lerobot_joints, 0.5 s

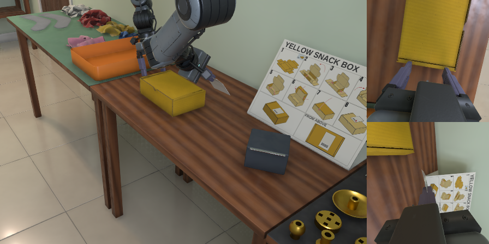R joints 5 60 -90 117 54 -29 -52, 300 -225 188, 77 18 -62, 60 14 79, 0. L joints 47 43 -111 101 -23 -24 43, 268 127 79, 4 -35 -93, -99 -11 0, 80. Torso joints 627. Base. Camera -335 -1101 666, 45 73 -52, 86 -51 4
{"right_j1.pos": 5.2, "right_j2.pos": 59.8, "right_j3.pos": -89.8, "right_j4.pos": 117.4, "right_j5.pos": 53.7, "right_j6.pos": -28.9, "right_j7.pos": -51.7, "right_grip.pos": 0, "left_j1.pos": 46.9, "left_j2.pos": 43.3, "left_j3.pos": -111.2, "left_j4.pos": 101.0, "left_j5.pos": -22.9, "left_j6.pos": -24.2, "left_j7.pos": 42.9, "left_grip.pos": 85, "t1.pos": 627.3, "forward.pos": 0.0, "left.pos": 0.0, "turn_left.pos": 0.0}

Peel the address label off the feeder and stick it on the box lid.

{"right_j1.pos": 0.9, "right_j2.pos": 35.0, "right_j3.pos": -87.7, "right_j4.pos": 111.1, "right_j5.pos": 70.2, "right_j6.pos": -36.7, "right_j7.pos": -72.0, "right_grip.pos": 0, "left_j1.pos": 46.4, "left_j2.pos": 42.1, "left_j3.pos": -111.4, "left_j4.pos": 99.2, "left_j5.pos": -23.1, "left_j6.pos": -24.4, "left_j7.pos": 43.1, "left_grip.pos": 85, "t1.pos": 627.6, "forward.pos": 0.0, "left.pos": 0.0, "turn_left.pos": 0.0}
